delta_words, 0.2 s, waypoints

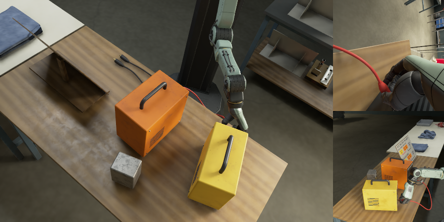R 390 1052 590, -44 80 -40, 89 34 -31, 14, tips 20 41 148, 31 75 150, 7 73 150, -14 51 68. Base. Camera 1118, 10 83 55, 99 -12 0

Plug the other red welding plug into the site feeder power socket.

R left 1 near 4 tipaway 0 close 14t503527489i497483494m500486494r500500500 B500500500
